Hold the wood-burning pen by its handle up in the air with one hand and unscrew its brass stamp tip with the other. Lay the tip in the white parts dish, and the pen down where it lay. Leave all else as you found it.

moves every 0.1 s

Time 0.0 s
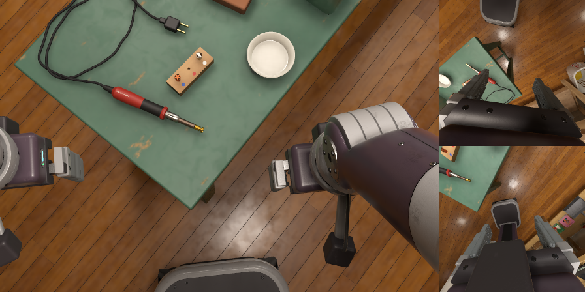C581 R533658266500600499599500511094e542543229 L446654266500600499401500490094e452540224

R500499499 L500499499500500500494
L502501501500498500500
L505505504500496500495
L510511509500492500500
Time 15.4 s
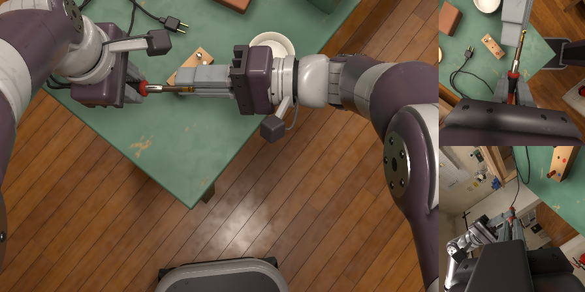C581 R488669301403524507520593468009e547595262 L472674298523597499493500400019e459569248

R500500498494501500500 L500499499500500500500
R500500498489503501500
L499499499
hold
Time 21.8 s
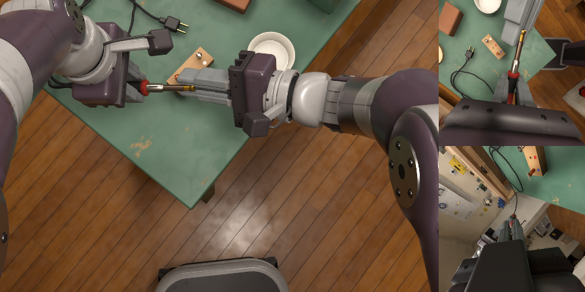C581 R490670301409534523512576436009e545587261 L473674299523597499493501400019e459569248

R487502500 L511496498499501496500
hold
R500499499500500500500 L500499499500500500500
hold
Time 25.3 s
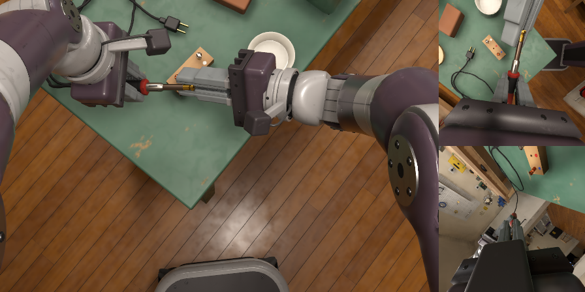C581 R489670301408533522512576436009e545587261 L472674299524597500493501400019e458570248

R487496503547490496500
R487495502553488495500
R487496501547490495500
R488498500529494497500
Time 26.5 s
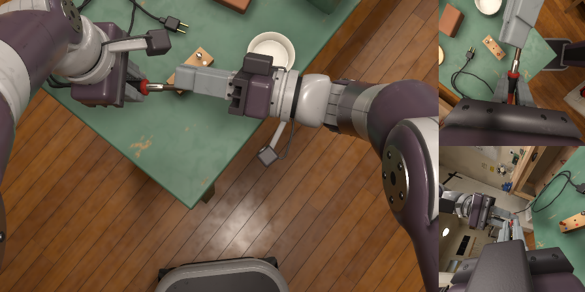C581 R488665302403513522523583551009e547595260 L473674299524597500493501400019e458570248

hold
hold
R488499496524495498500
R487497494544490497500
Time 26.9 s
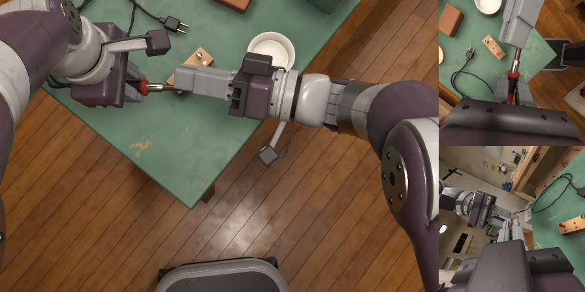C581 R488665301403512521522575562009e547596260 L472674299524597500493501400019e458570248

R487498495534492498500
hold
R489502498503500500500
hold
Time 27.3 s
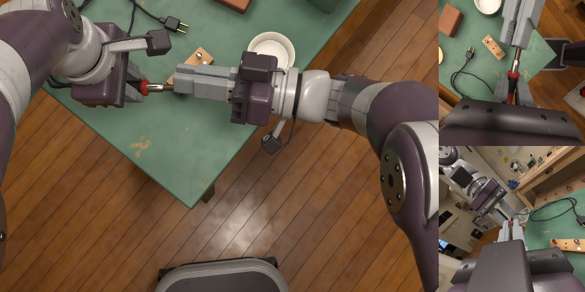C581 R488664301402508516518553583009e547598260 L473674299524597499493501400019e458570248

hold
R492502498 L507495499499500498500
R495501498 L504496499500500499500
R498500498 L502497499
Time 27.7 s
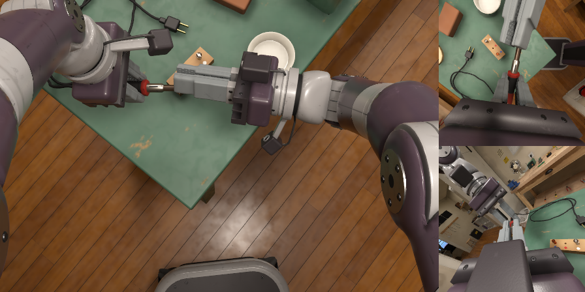C581 R488664301402508517518553583009e547598260 L473674299523597499493501400019e459570248

R500500497500500500511 L500498499500499499500
R500500497
hold
L499499499
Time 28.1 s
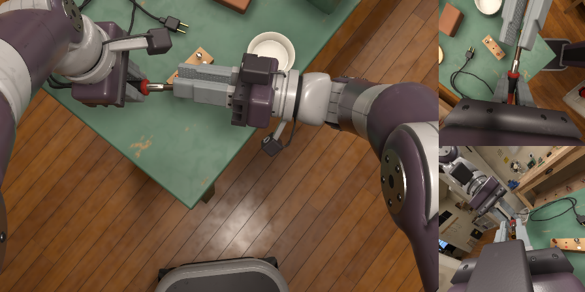C581 R488664300402508517518553583020e547598260 L473674299524597499494501400019e458570248

R501499500497501501500
R503500502478505502500
R505503503457510504500
R504504503447513504500
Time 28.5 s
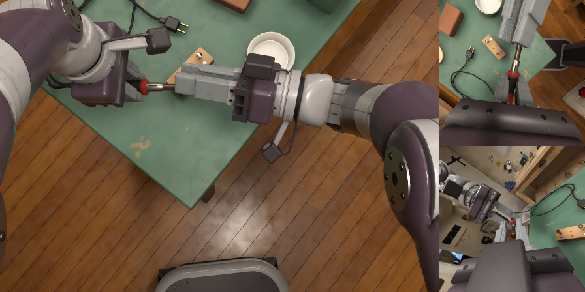C581 R489665301403511521522577560020e547596260 L472674299524597499494501400019e458570248

R502505502446513504500
R501506500446513505500
R502507499446513505500
R502507497446513505500
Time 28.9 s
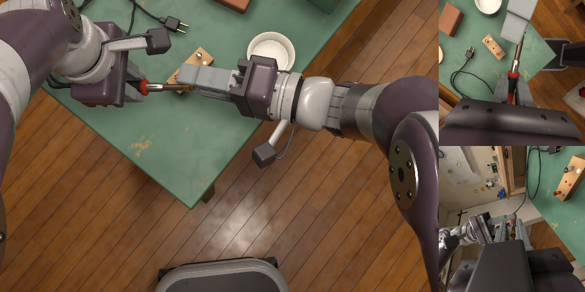C581 R490668302407525526520596481020e546590260 L472674299524597499494501400019e458570248

R501506496449512504500
R501503497468507502500
R500500498489502501500
hold
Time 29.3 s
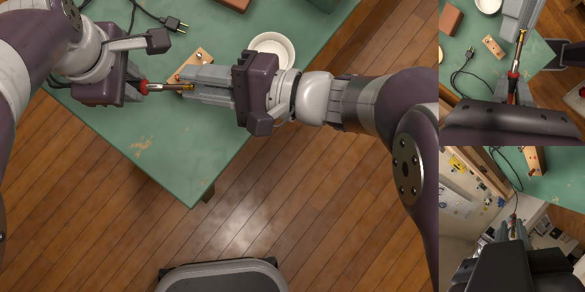C581 R490670301408533522512576436020e546587261 L472674299524597499494501400019e458570248

hold
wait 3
L501499498
hold
hold
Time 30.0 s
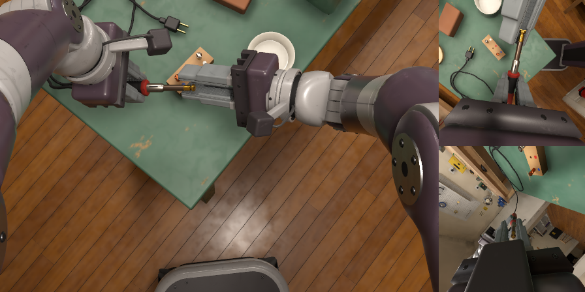C581 R490670301408533522512576436020e546587261 L473674298524597499494501400019e459570248

hold
R499499499
R498499499500500500480
R498499499
hold
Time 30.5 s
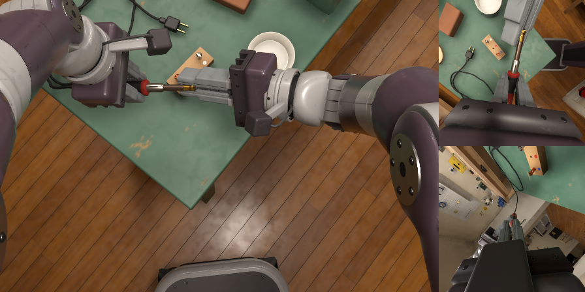C581 R490670301408533522512576436009e546587261 L473674299524597499494501400019e459570248

hold
R499499499
R495500499 L503498498500501499500
R491501500502500500500 L507497498500501498500
R488501501511498499500 L510496498500501496500
R485500502521495498500 L513495497499502495500
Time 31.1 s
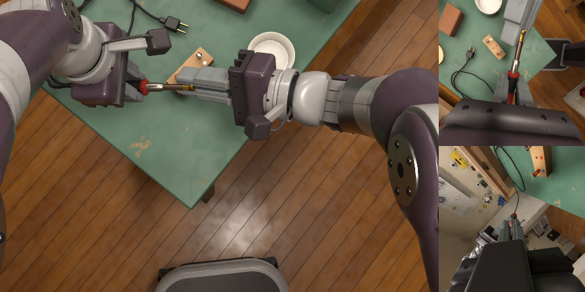C581 R489669301408531523514582445009e545588261 L472674299524597500493501400019e458569248

R482500502531493497500 L514495497499502495500
R500500499497501500500 L500499499500500500500
R500500498492502501500
hold
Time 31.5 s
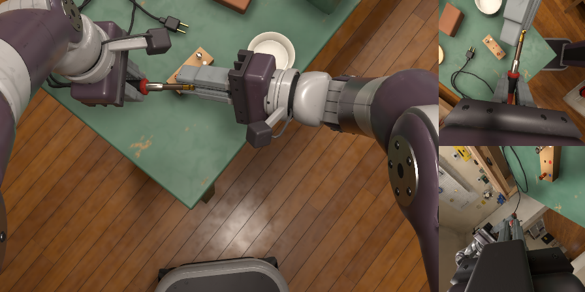C581 R489669302407529523516587453009e546588261 L472674299524597499493501400019e458570248

R499498499
hold
R499499499
R494500499 L501498498500500499500
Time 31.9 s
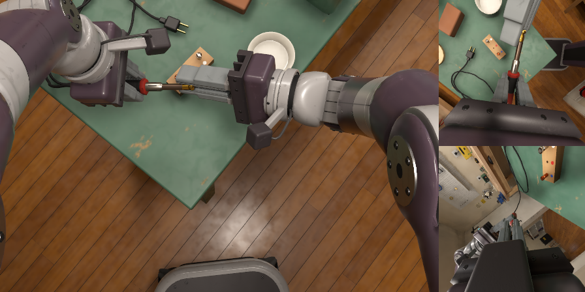C581 R489669302407529523516587454009e546589261 L472674299524597500493501400019e458570248

R488502500502500500500 L501498498500501498500
R483502501510498499500 L503498499500501497500
R480501501521495498500 L506498498499502495500
R478500501536492496500
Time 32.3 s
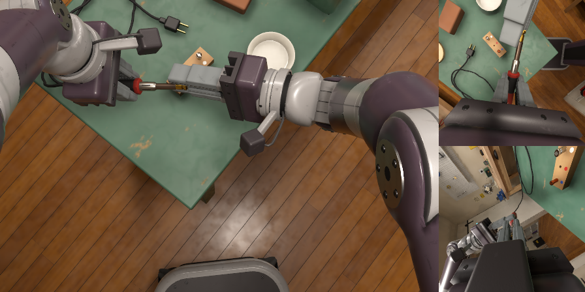C581 R486669302406525524519595475010e544590261 L470674299524597500492502400019e457570248

R477498501549489495500 L511496497499501495500
R501499499498500500500 L501499499500500500500
L502498499
hold
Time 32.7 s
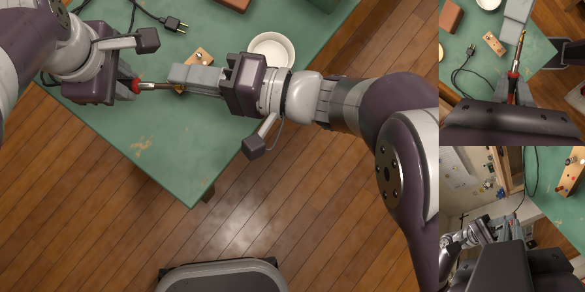C581 R486668303406525523521596482009e544591261 L469674299524597499492501400019e456570248

hold
R499499498
R498500498 L502499499
R495500499 L505498498500500498500
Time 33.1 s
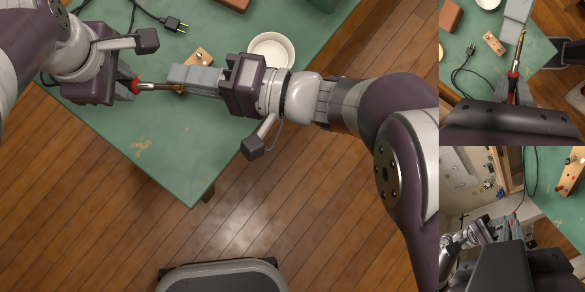C581 R486668303406525523521596482009e544591261 L469675299524597499492501400019e456570248

R492501499 L507497498500500497500
R490502499 L509496498500501497500
R488501499509499499500 L510496498
R487497500531494498500
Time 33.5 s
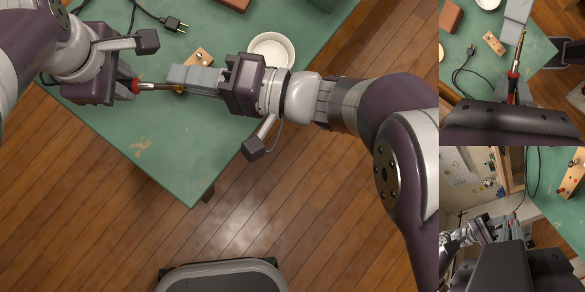C581 R486668303405523523522597492009e544592261 L469674299524597500491502400019e457570248

R487496499541491497500 L510496498499500496500
R488498499526495498500
R488501499509499499500 L510496498
hold
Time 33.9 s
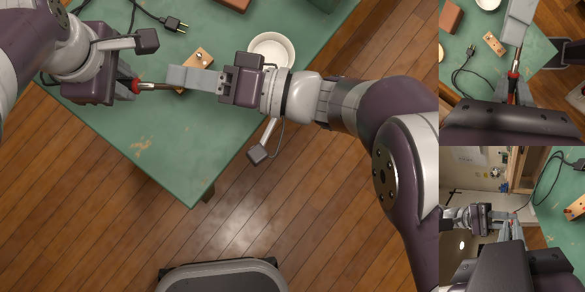C581 R485667303404517522523594525009e544594261 L469675299524597500492502400019e456571248

hold
R493501498 L506497498500500498500
R497500497 L504498498500500499500
R495501498 L504497499
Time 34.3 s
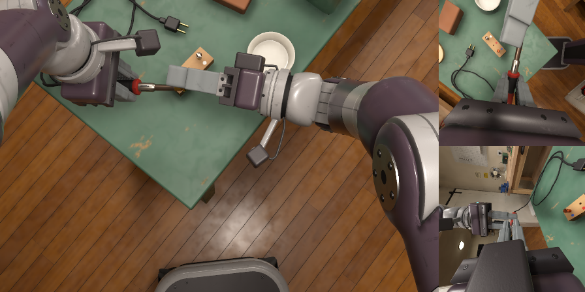C581 R486667302404517523523594525009e544594260 L470675299524597499491502400019e456570248

R492501499 L506497499500499498500
R490502499 L508496499500500497500
R488501499504500499500 L510496499500500496500
R488499497524495498500
